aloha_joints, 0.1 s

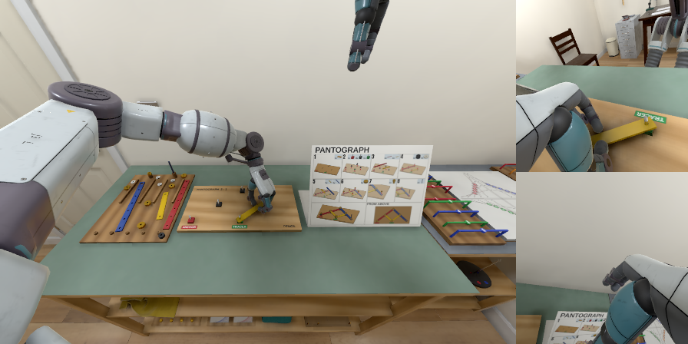R joints 138 29 -74 101 77 -105 74, 689 -14 528, 0 0 -100, 99 -11 0, 119, tips 21 -14 152, 30 130 154, 6 130 155. L joints 121 44 -119 91 137 -69 -82, 621 185 26, -24 10 -97, 42 91 -1, 7, tips 24 -38 133, 27 -75 136, 9 -55 78. Torso joints 452. Base. Camera 210 30 570, 72 27 -63, 35 -94 0
[2.117, 0.766, -2.079, 1.595, 2.390, -1.209, -1.425, 0.06, 0.024, -0.038, 0.133, 0.027, -0.075, 0.136, 0.009, -0.055, 0.078, 2.406, 0.510, -1.287, 1.768, 1.351, -1.827, 1.288, 1.00, 0.021, -0.014, 0.152, 0.030, 0.130, 0.154, 0.006, 0.130, 0.155, 0.452, 0.000, 0.000, 0.000]

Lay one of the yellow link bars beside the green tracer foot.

[2.119, 0.766, -2.078, 1.595, 2.390, -1.213, -1.426, 0.08, 0.024, -0.035, 0.133, 0.026, -0.079, 0.136, 0.009, -0.055, 0.081, 2.406, 0.510, -1.288, 1.768, 1.350, -1.827, 1.288, 1.00, 0.021, -0.014, 0.152, 0.030, 0.130, 0.154, 0.006, 0.130, 0.155, 0.452, 0.000, 0.000, 0.000]
